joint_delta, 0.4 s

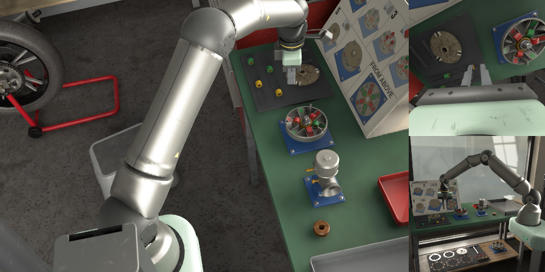R joints 46 48 3 76 -2 57 61, 487 -438 93, 0 0 -100, -97 23 0, 16. Torso joints 493. Base. Camera -432 -190 1042, 63 2 -78, -14 -98 -14

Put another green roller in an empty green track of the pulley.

R437592518322480584457500 B500500500
